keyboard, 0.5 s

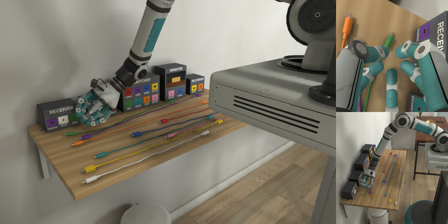R -287 360 820, -70 65 -30, -18 24 95, 26, tips 0 -21 147, 20 -7 146, 13 17 147, -12 17 147, -20 -6 146. Base. Camera 1336, 0 38 93, 100 -1 0

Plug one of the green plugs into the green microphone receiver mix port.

> a26 f15 s18
